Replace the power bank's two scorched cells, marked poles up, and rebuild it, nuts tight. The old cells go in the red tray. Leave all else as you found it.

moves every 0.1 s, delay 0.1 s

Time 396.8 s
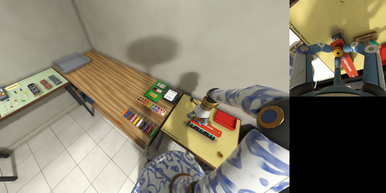C552 R584655323500600500600500496031t500477632i520512633m480511633e564541263

R500500500501557500500
R500500500501558500500
R500500500500558500500
R500500500500557500500
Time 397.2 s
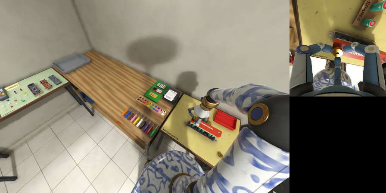C552 R584655324500600500556500417031t500477632i520512633m480511633e560541265

R499500500500553500500
R500499500500535500500
hold
R500500500500502500500
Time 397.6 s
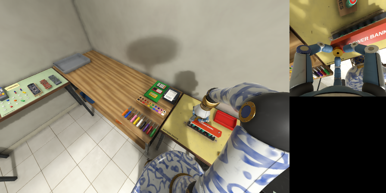C552 R584655324500600500497500400031t500477632i520512633m480511633e557541266

hold
Rt500503501i497498500m503499500
R500500499500498500500t500506501i495497500m505498500
R500500499500497500500t500505500
R500500500500496500500t500504500i495497500m505497500
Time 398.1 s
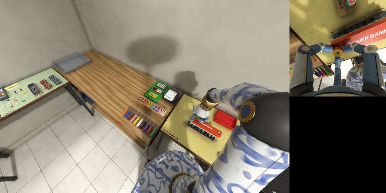C552 R584655324500600500497500400028t500478633i519511633m481511633e557541266

R500500500500496500500t500499499i500500499m502498500
R500500500500494500500t500502498i495497497m503498498
R500500500500488500500t500505496i492495494m507496495
R500500500500471500500t500505497
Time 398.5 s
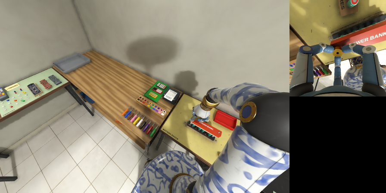C552 R584655323500600500504500400022t500480633i517510633m484509633e557541266

R500499500500454500500i494495496m506497496
R500499500500444500500i493495496m507497496
R500499500500442500500t500505497i493495495m508497495
R500499500500442500500i492494494
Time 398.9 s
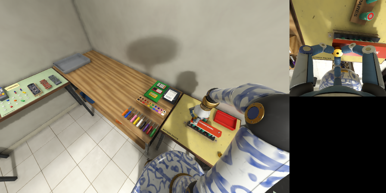C552 R584655323500600500559500419021t500481632i516509633m484508632e559541265

R500499500500442500500t500506497i491494494m509496494
R499499500500443500500
R499499500500442500500
R499499500500442500500t500505497i492493494
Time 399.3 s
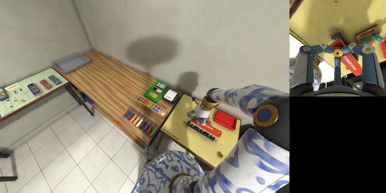C552 R584655323500600500599500489020t500482632i516510633m485509632e563541264

R500499500500442500500e512501495
R500499500500442500500
R500499500500442500500
R499499500500442499500
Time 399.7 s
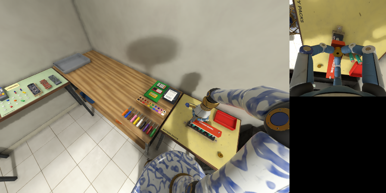C552 R584655323500600500575500567020t500482632i516509632m485509632e567541262

R499499500500442499500
R499499500499442500500
R500499500499442500500
R500499500500443500500
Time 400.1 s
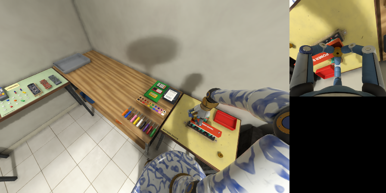C552 R584655323500600500500500600020t500481632i516509632m485508632e571542261

R500499500500442500500
R500500499500442500500
R500500499500443500500e515504495
R500499499500443499500
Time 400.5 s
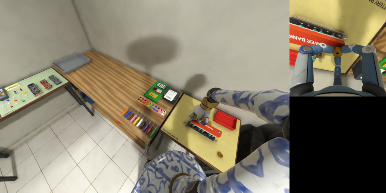C552 R584655324500600500426500567020t500481632i516508632m485509632e575543259

R500500500500442499500
R500500500500442500500
R500500500500443500500
R500499499500443500500
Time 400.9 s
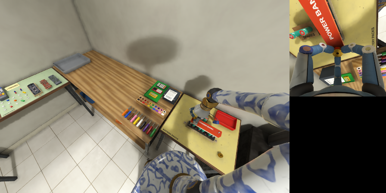C552 R584655323500600500400500500020t500481632i516508632m485509632e582545257

R500500500500443500500
R500500500500442500500e522511494
R500500500500446500500
R500499500500465500500
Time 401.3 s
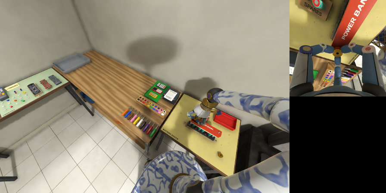C552 R584655323500600500441500420020t500481632i516508632m485508632e590548255

hold
R500500500t500504498i493495496m507497496
Rt500503498i494496496m506497496
hold
